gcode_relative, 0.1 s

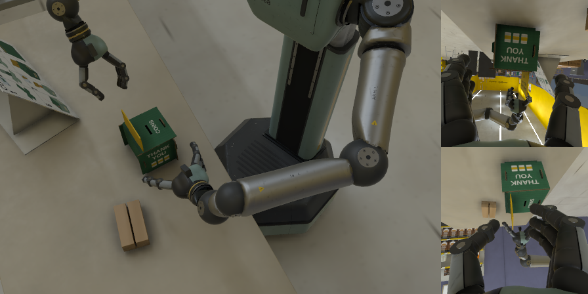R 532 -251 215, 8 61 -79, -98 20 5, 46, tips 0 -33 145, 23 31 146, 0 31 147, -23 31 147. L 560 0 125, -23 -84 -49, 97 -26 -1, 126, tips 0 76 145, 23 -73 147, 0 -74 147, -23 -74 146. Camera 937 495 1198, -40 -35 -85, -66 75 0

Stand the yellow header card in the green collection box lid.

T1 G91 G1 X-0.1 Y-0.1 Z0.4
T2 G91 G1 X1.0 Y1.5 Z0.8
